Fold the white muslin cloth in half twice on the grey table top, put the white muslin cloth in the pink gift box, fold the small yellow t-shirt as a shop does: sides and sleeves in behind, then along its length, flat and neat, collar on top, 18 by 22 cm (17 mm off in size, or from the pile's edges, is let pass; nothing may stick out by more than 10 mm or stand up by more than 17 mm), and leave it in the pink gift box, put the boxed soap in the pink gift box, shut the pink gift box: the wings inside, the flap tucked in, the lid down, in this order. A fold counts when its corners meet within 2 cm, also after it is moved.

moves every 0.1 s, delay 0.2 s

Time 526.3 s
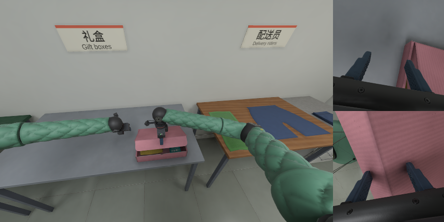C539 R490659369500600498488502599069e613616345 L421662397494588547599498516068e329573302

R501504496503500500500 L521501531485501499500e536498543
R501504496503500501500 L527502530488501499500e540503543
R501504496503500501500 L533505528490501499505e543508542
R502505496503500500500 L537506527491501499500e545510540
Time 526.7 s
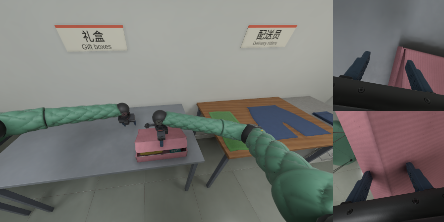C539 R490661367500600501488499599069e614617343 L429663411497597526599499514071e342572318

R502505496502500500500 L538507524492500499500e547512538
R501505496502500500500 L539508522492500499500e548513535
R501504496502500500500 L540509519492501499504e550516533
R501502497502500500500 L544511516492501499500e553516532
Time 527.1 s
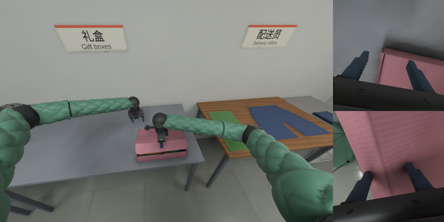C539 R490663366500600505488495599069e614617343 L442666422499599514599499513076e355573330

L543512511493501500500
L546512507495501500500
L545514504
L544516500e543517516
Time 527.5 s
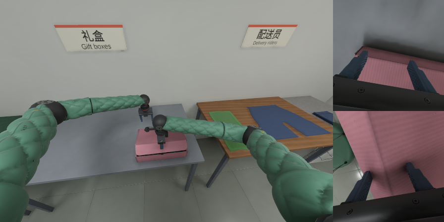C539 R490664365500600508488492599069e614618342 L461672429500600501599500512080e377579343

L541516498e541517514
L533513497e533513510
L521510496
L509504497
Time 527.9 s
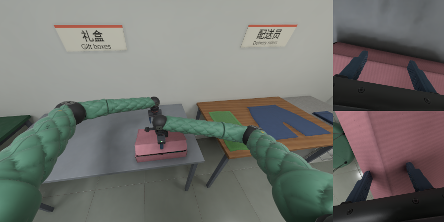C539 R490664365500600508488492599069e614618342 L479679430500600500599500512080e390584348

R499500499500500500500
hold
hold
hold
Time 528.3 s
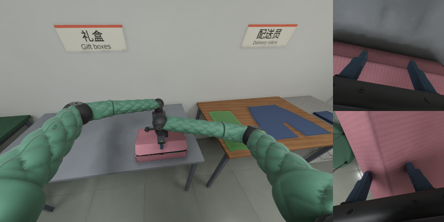C539 R490664365499600507488492599069e614618342 L483681429500600500599500512080e392585349

hold
hold
L498498499
hold
L498498498
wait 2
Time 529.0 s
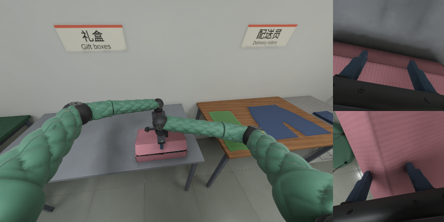C539 R490664365499600508488492599069e614618342 L482681429500600500599500512080e392585349

L500507498500499500500
L500516496
L500522494
L500522495
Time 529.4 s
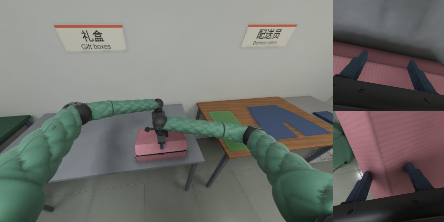C539 R490664365499600508488492599069e614618342 L482683429500600500599500512080e392587348

L500519495
L500515495
L500509496
L500505496
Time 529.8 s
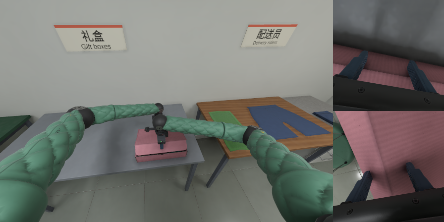C539 R490664365499600507488493599069e614618342 L482692427500600500599500513080e393592347

R500500500502500500500 Le509504502
R501502500503499501500
R501504501504499501500
R500505501505500500500
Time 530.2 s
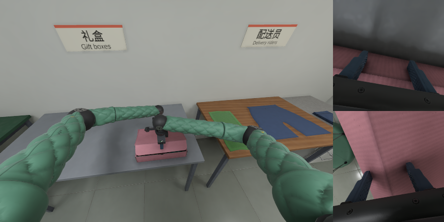C539 R490664365499600509488491599069e615618341 L482695426500600500599500513080e394592347

R499505502506500500500
R499506503506500501500
R499506503505500501500
R499506503504500500500
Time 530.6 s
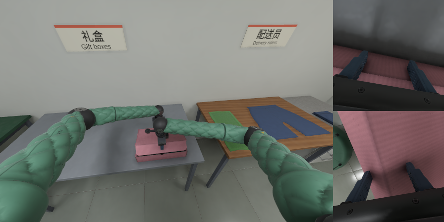C539 R490667366498599516487484598069e616619341 L482695426500600500599500513080e394593347

R499506504504500500500
R499506505
R499506505502500500500
R499505505
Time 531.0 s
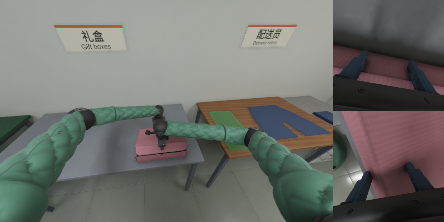C539 R490669368498598520488480597069e616620340 L482695426500600500599500513080e394593347

R499505504
R499505504
R499504504
R499503503
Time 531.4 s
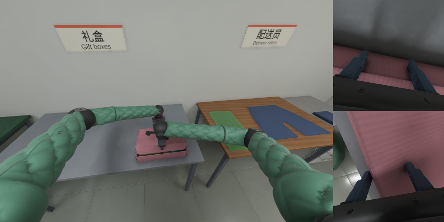C539 R490672369497598521488479597070e615620340 L482695427500600500599500513080e394593347

hold
hold
hold
R499502501502500500500
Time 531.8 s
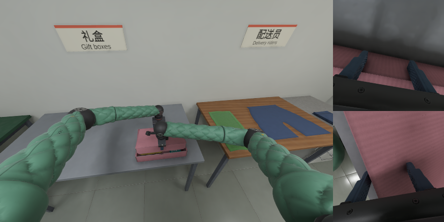C539 R490673370497598521488479597070e615621340 L482695427500600500599500513080e394593347

R499504500503500500500
R500505499504500500500
R500506499505500501500
R500507499505500501500
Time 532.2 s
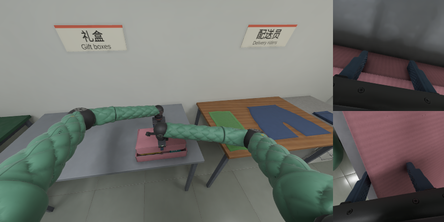C539 R490674370497597523488477597070e615621339 L482695427500600500599500513080e394593347

R500507499505500500500
R499507499505500500500
R499507499505500500500
R500506499504500501500
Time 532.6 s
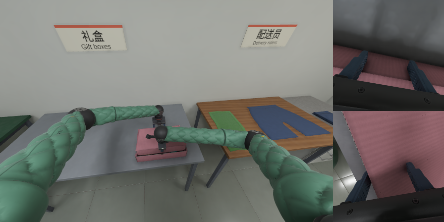C539 R490678369496596529488470595070e616623337 L482695427500600500599500513080e394593347

R500505499504500501500
hold
hold
R499499501
